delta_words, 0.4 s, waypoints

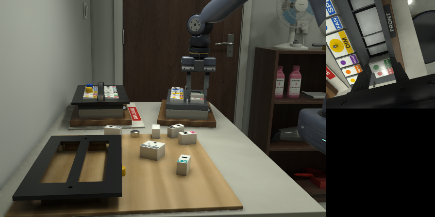R 120 209 1119, 0 100 0, 100 0 -5, 44. Base. Camera 308, 1 23 97, 100 -2 0

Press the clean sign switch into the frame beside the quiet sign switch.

R down 25 near 1 close 10 B500500500
